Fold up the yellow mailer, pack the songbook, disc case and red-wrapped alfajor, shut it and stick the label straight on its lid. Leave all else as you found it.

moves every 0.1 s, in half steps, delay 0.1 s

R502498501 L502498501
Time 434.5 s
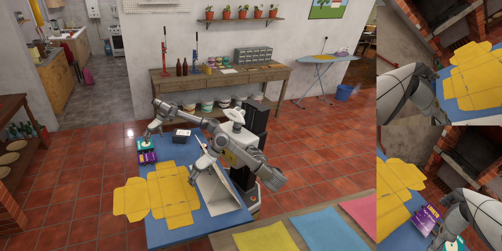C533 R441719544500600500415500447104t509490633i525612635m507613635r489613631e463710634 L516703441500600500585500553104t509510633i525388635m506387635r489387631e610701436

R502496501 L502496501
R502492501e499496497 L502492501e496494500
R502486501e498488499 L501486503e496488500
R503478502e498482499 L502478504e496480500
R501472503e498476499 L503472502e496474500
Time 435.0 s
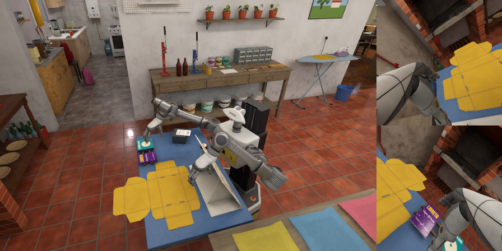C533 R441717544500600500415500447104t509490633i525612635m507613635r489613631e463708634 L516701441500600500585500553104t509510633i525388635m506387635r489387631e610700436

R501466503e499470497 L502464501e496468500
R502460501e499464497 L502460501e496462500
R502454501e500458496 L501454503e494458501
R502448501e502456494 L501448503e492458502
R502450501e499460494 L502450501e492460502
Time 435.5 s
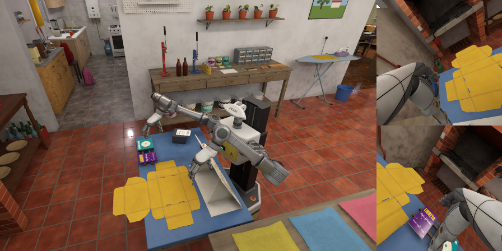C533 R441705544500600500415500447104t509490633i525612635m507613635r489613631e463697633 L516690441500600500585500553104t509510633i525388635m506387635r489387631e610689437

R502456501e498462496 L502456501e496462500
R501458503e498462499 L502458501e496460500
R501458503e498460499 L501458503e496460500
R502456501e499460497 L501456503e496460500
R502456501e499460497 L502456501e496460500
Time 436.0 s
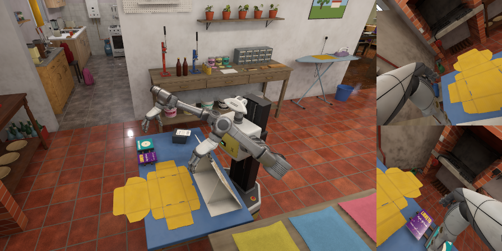C533 R441694544500600500415500447104t509490633i525612635m507613635r489613631e463686633 L516678441500600500585500553104t509510633i525388635m506387635r489387631e610677437

R502458501e499462497 L502460501e497462498
R502458501e499460497 L503458502e497460498
R503456502e499460497 L503454502e496458500
R503456502e499460497 L501454503e496458500
R501454503e499460497 L501454503e496458500
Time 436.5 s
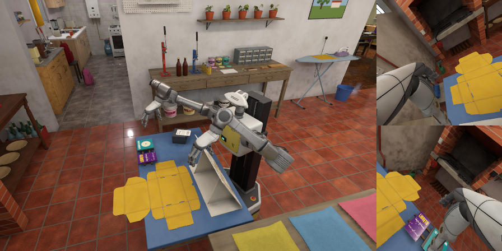C533 R441682544500600500415500447104t509490633i525612635m507613635r489613631e463674633 L516667440500600500585500553104t509510633i525388635m506387635r489387631e610666437

R501456503e499460497 L501456503e496458500
R502458501e499460497 L502458501e496460500
R502458501e499462497 L502458501e496462500
R502458501e498462496 L503458502e496462500
R502458501e498462496 L503458502e496460500
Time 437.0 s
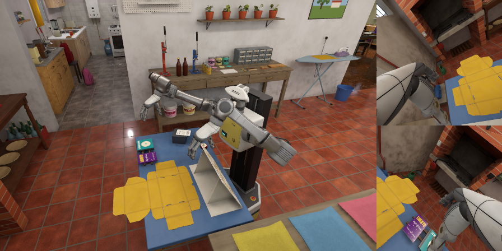C533 R441671544500600500415500447104t509490633i525612635m507613635r489613631e463663633 L516656440500600500585500553104t509510633i525388635m506387635r489387631e610655437

R502458501e499462497 L502458501e497460498
R502454504e499460497 L501456503e496458500
R502454504e499460497 L501456503e496458500
R502456501e499460497 L502456504e496460500
R502460501e499462497 L503458502e496462500
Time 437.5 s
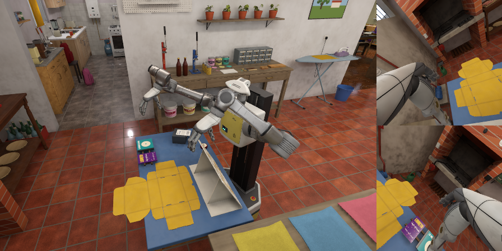C533 R441660544500600500415500447104t509490633i525612635m507613635r489613631e463652633 L516645441500600500585500553104t509510633i525388635m506387635r489387631e610644437

R502460501e499462497 L502458501e496462500
R502460501e499462497 L502458501e496462500
R503460502e498464496 L501460503e496462500
R502456504e498462496 L501458503e494462498
R501454503e499458497 L502454501e494458498
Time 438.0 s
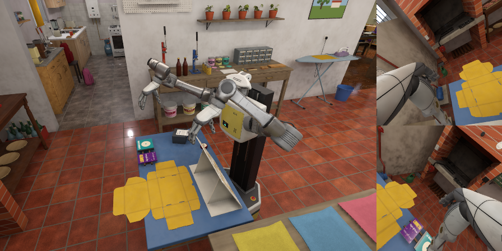C533 R441650544500600500415500447104t509490633i525612635m507613635r489613631e463642633 L516634440500600500585500553104t509510633i525388635m506387635r489387631e610633437

R502454501e499458497 L503454502e496458500
R503456502e499460497 L503456502e496458500
R503454502e499460494 L503454502e494458501
R501456503e499460494 L501456503e493460500
R502460501e498462496 L501458503e494462498
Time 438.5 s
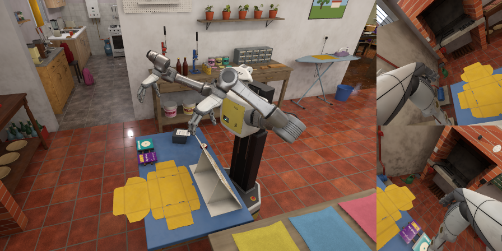C533 R441638544500600500415500447104t509490633i525612635m507613635r489613631e463630633 L516623440500600500585500553104t509510633i525388635m506387635r489387631e610622437

R502458501e499460497 L501456503e496458500
R502456501e499460497 L503458502e496460500
R502456504e499462497 L503458502e496462500
R502458504e498462496 L503458502e496462500
R502458501e498462496 L502456501e496460500
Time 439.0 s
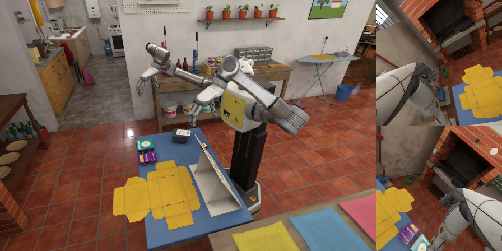C533 R441627544500600500415500447104t509490633i525612635m507613635r489613631e463619633 L516612440500600500585500553104t509510633i525388635m506387635r489387631e610611437

R502460501e498462496 L501460503e497460498
R503466502e497464501 L501466503e499462497
R502474504e497472501 L503474502e499470497
R502480504e499482497 L503480502e497482498
R502488501e499492494 L503486502e493492500
